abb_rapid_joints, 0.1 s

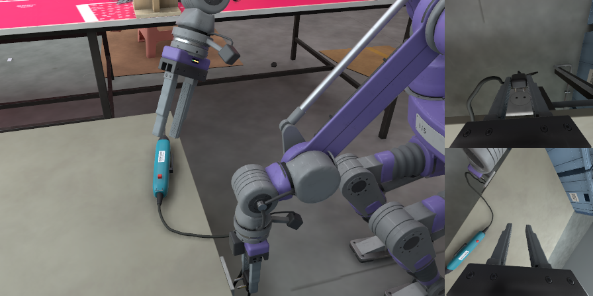R joints -14 35 85 11 51 64, 684 45 673, 38 30 -88, 74 47 48, 30. L joints -2 52 126 -1 76 3, 555 150 354, 0 0 -100, -1 100 0, 33. Torso joints 11. Camera 741 629 1026, -21 -80 -56, -97 26 0
T_ROB_R: MoveAbsJ [-14.2,34.8,84.7,11.1,50.5,64.4], vmax, fine, tool0;
T_ROB_R: g_MoveTo 29.6;
T_ROB_L: MoveAbsJ [-2.5,52.2,126.4,-0.6,76.1,2.9], vmax, fine, tool0;
T_ROB_L: g_MoveTo 32.9;
Set_torso [11.5];

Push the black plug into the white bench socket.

T_ROB_L: MoveAbsJ [-2.5,52.2,126.3,-0.6,76.1,2.9], vmax, fine, tool0;
T_ROB_L: g_MoveTo 0.0;
